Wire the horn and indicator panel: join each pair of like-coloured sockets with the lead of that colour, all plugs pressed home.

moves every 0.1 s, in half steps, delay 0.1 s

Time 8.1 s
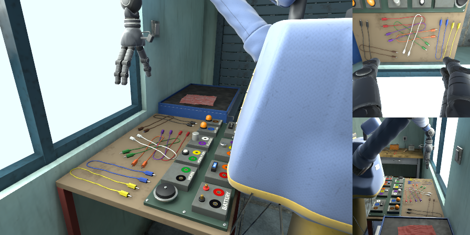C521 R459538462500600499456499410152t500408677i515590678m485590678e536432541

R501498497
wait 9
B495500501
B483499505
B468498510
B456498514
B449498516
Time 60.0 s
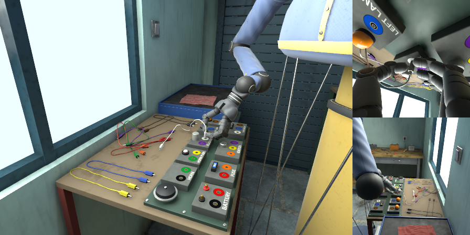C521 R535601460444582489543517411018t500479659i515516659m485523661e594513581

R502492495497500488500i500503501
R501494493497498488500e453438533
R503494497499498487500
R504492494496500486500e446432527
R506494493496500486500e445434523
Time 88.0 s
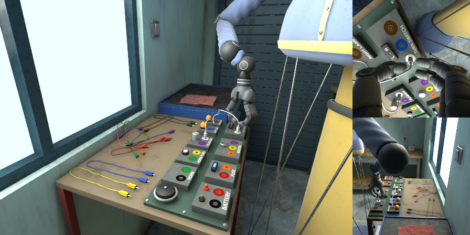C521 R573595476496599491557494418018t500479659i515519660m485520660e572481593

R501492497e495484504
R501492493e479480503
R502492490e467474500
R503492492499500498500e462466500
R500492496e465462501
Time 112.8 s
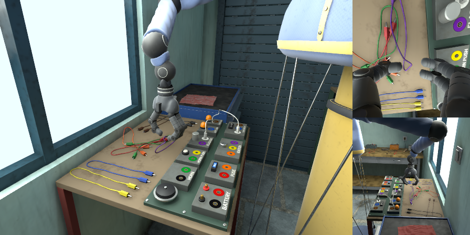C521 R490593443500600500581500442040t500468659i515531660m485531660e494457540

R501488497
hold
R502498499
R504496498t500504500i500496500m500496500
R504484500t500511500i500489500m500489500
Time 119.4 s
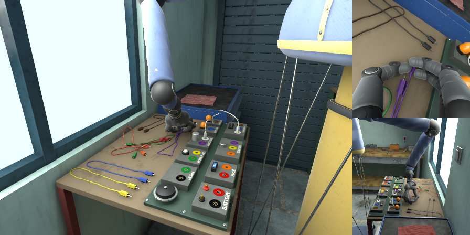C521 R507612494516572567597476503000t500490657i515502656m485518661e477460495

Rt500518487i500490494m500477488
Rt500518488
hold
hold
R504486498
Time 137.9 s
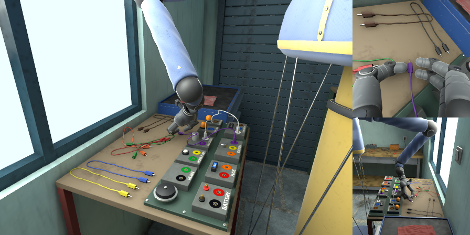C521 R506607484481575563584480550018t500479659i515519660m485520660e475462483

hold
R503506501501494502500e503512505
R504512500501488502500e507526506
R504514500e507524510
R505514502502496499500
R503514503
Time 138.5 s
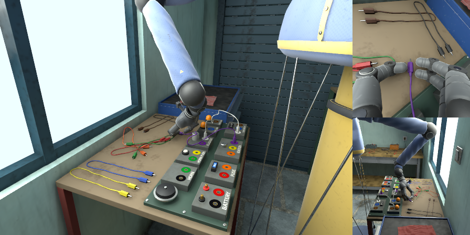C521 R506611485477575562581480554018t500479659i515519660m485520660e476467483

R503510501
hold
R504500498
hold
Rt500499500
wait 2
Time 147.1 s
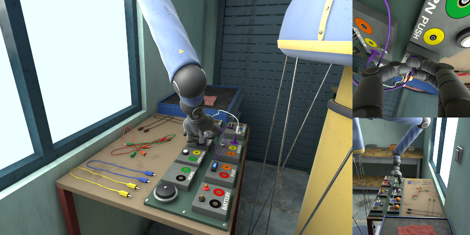C521 R529599444524577560403522511000t500489658i515498658m485516660e473449451

Rt500510494i500496497
R502502499t500512492i500494496m500487494
Rt500515491i500492495m500485493
Rt500516489i500491494m500483492
R502498499t500518487i500489492m500481490
Ri500490493
hold
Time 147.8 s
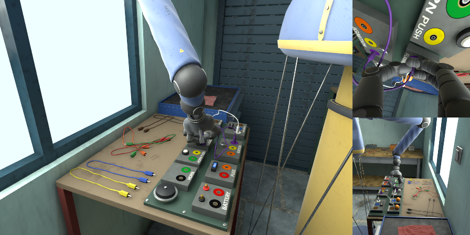C521 R529599444524577560403522510000t500490658i515498657m485516660e473449451

hold
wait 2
R504498498t500515490i500493495m500484492
R504496498t500512493i500495497m500487494
R504494500t500509494i500497498m500489495
R503496503503502501500
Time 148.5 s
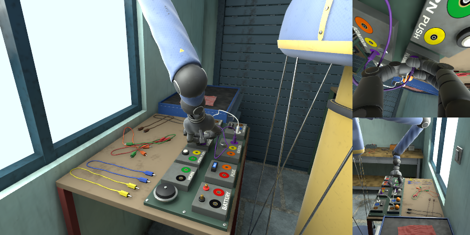C521 R530599444524577560403522510000t500489658i515498657m485516660e473449451

R503498503
R504500500500500500500
hold
R502500499
R502500499
hold
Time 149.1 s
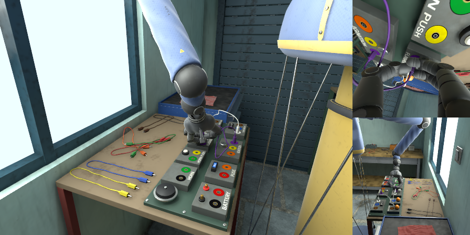C521 R530599445524576560403522511000t500489658i515498658m485515660e473449451

Rt500511493i500495497m500487495
R502502499t500514491i500493495m500486493
Rt500516490i500492494m500484492
R502498499t500517488i500490493m500482491
Rt500519486i500489492m500481489
hold
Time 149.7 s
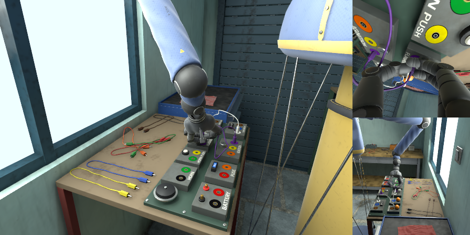C521 R530599445524576560403522511000t500490658i515497657m485516660e473449451

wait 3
Rt500518487i500490493m500481490
R501498497t500515490i500492495m500483492
R501500497t500512492i500495497m500486494
R501500497t500509494i500497498m500489495
Rt500510494m500488495
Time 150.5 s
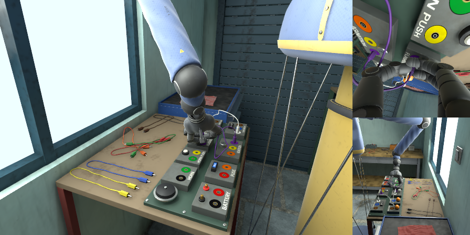C521 R530599445524576560403522511000t500490658i515498657m485515660e473449451

Rt500512492i500495496m500487494
R502502499t500514491i500493495m500485493
Rt500516489i500491494m500483491
Rt500518487i500490493m500481490
R502498499t500520486i500489492m500480489
Ri500489492
hold
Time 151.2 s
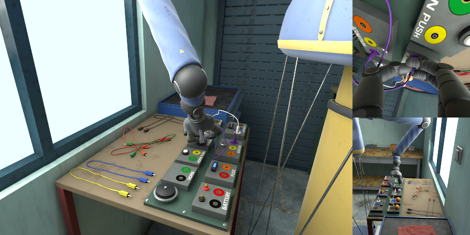C521 R530599445524576560403522511000t500490658i515497657m485516660e473449451

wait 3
Rt500517488i500491494m500482491
Rt500514491i500494496m500485493
R503496497t500511493i500496497m500487494
R502494495500498500500t500509494i500498498m500489495
R501496493
R499498489
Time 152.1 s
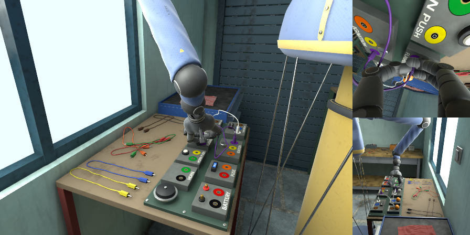C521 R530599444524577560403522510000t500490658i515498657m485516660e473449451

hold
R500500496
hold
R502500499
hold
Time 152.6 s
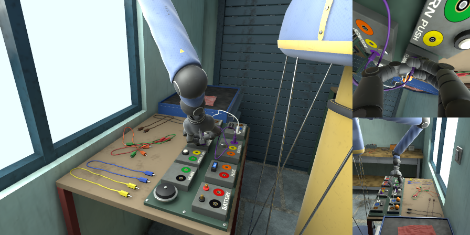C521 R529599443523576560403522510000t500490658i515498657m485516661e473449449

Ri500496498
R502500499t500512493i500494497m500487494
R502502499t500514491i500493496m500485493
Rt500516489i500491494m500483491
R502502499t500518487i500490493m500482490
R502504499t500520486i500489492m500480489
R502498499i500489492
hold
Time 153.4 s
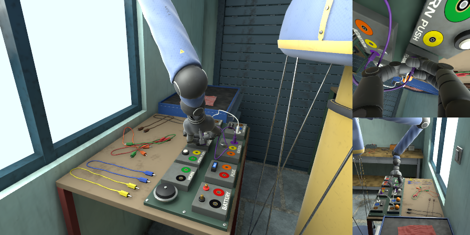C521 R529599443523577560403522510000t500490658i515497657m485516660e473449449

hold
hold
hold
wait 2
R504494498t500516488i500492494m500482491
R504488498t500513491i500494496m500485493
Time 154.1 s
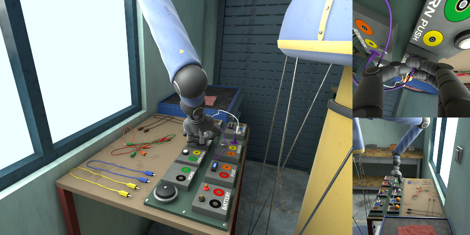C521 R529599443523577560403522510000t500490658i515497657m485516660e473449450

R502478499500502500500t500510494i500497498m500488495
R502474499t500509494i500498498m500489495
R502482499i500497498
hold
hold
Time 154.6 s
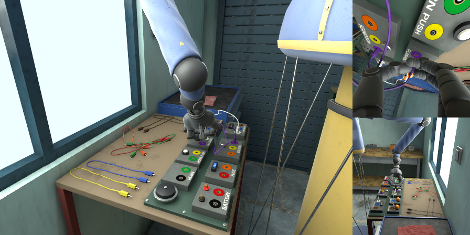C521 R529595443524577560403522511000t500490658i515498658m485516661e473445451

hold
hold
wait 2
R503504507499500498500
R505508515499498498500
R503510512
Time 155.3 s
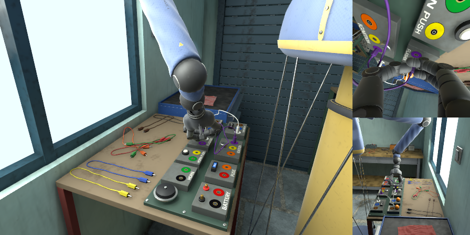C521 R530596444525577560403523511000t500490658i515498658m485516661e472446452

R503508503
hold
hold
hold
hold
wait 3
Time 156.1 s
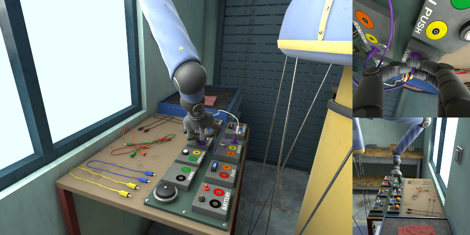C521 R530597446524577560403523510000t500490658i515498658m485516661e473447453

hold
R503498497
R503502497
R504506498
R502506499
R502504499501500502500
hold
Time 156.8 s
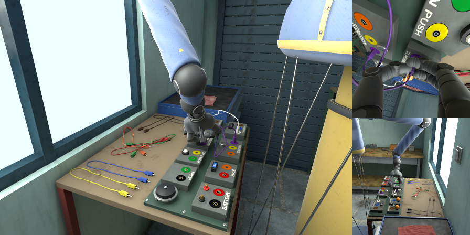C521 R530599445524576560403522510000t500490658i515498658m485516661e473449452

R501500497
R501502497
Rm500488494
R502498499t500512492i500494496m500486493
hold
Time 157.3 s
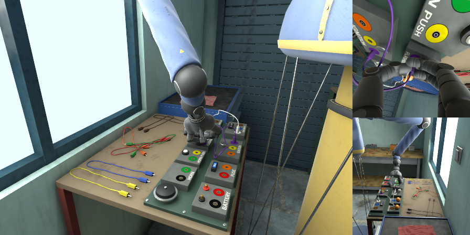C521 R530599445524576560403522510000t500490658i515498657m485516660e473449452

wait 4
Rt500509494i500497498m500489495
hold
hold
R501500497
hold
R504502498t500512493i500495497m500487494
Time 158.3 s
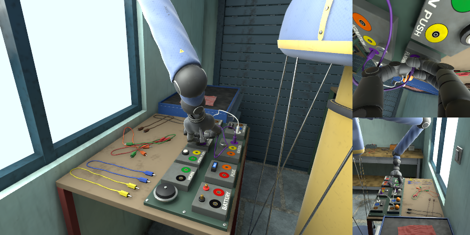C521 R530599445524576560403522510000t500489658i515498657m485516660e473449452

Rt500514491i500493496m500485493
R502498499t500516489i500491494m500483491
Rt500517488m500482491
hold
Rt500517488i500491494
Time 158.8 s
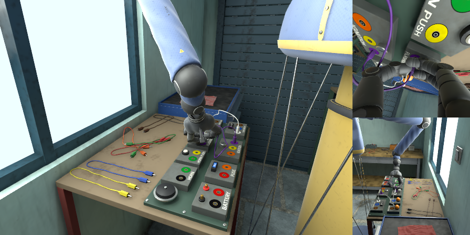C521 R530599445524577560403522510000t500490658i515497657m485516660e473449452

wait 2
Rt500516489i500492494m500483491
Rt500513491i500494496m500485493
R503496497501500497500t500510494i500497498m500488495
hold
R500498496500500500500t500509494i500497498m500489495
R500500496
hold
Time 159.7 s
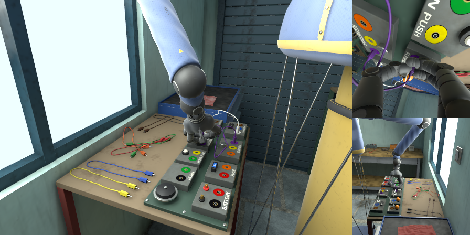C521 R530599445524576560403523510000t500489658i515498658m485516661e473449452

R504500498t500511493i500495497m500487494
Rt500514491i500494496m500485493
R502502499t500516489i500492494m500483491
Rt500517487i500490493m500482490
R502498499t500519486i500489492m500480489
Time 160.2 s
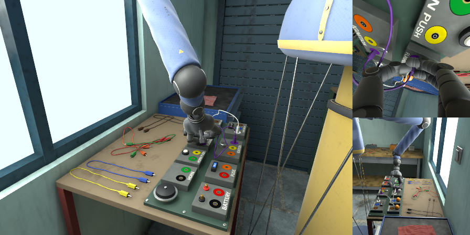C521 R530599445524576560403523510000t500490658i515497657m485516661e473449451

Rt500520485i500489492m500479489
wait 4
Rt500518487i500491493m500481490
Rt500515490i500493495m500483492
Rt500512492i500496497m500486494
R502500499501500502500t500509494i500498498m500489495
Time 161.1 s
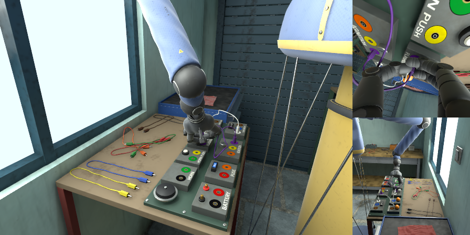C521 R530599445524576560403523510000t500490658i515497657m485516661e473449451

hold
Rt500510493i500496497m500488494
R502502499t500512492i500494496m500486493
Rt500514490i500493495m500484492
R502498499t500516489i500491494m500483491
Rt500517488m500482491
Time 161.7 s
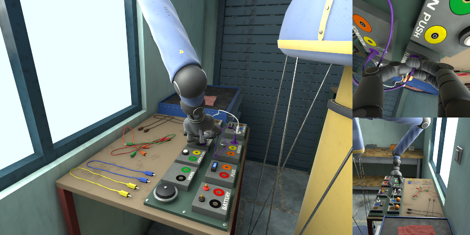C521 R530599445524576560403522510000t500490658i515497657m485516660e473449451

Ri500491494
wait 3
R504496498t500515490i500493495m500483492
R504494498t500512492i500495497m500486494
R503494503t500509494i500498498m500489495
R503496507
